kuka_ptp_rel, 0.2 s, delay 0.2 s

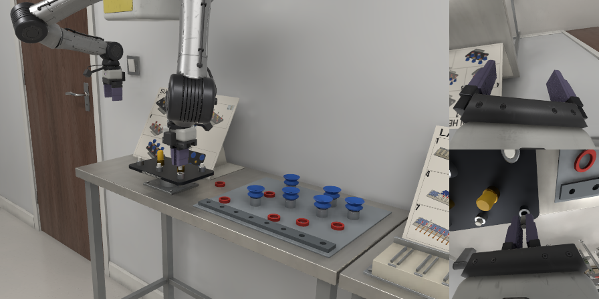R joints -19 30 -66 119 -6 -85 52, 49 -93 110, 0 0 -100, 30 -95 0, 10. L joints -66 18 39 130 44 -76 -16, 24 475 231, 0 0 -100, 0 100 0, 94. Torso joints 675. Base. Camera -478 -1253 489, 49 83 -26, 86 -50 1

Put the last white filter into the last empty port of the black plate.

R: PTP_REL {A1 -0.02, A2 0.02, A3 0.01, A4 -0.26, A5 0.00, A6 0.28, A7 0.03}
R: GRIP(0.5)
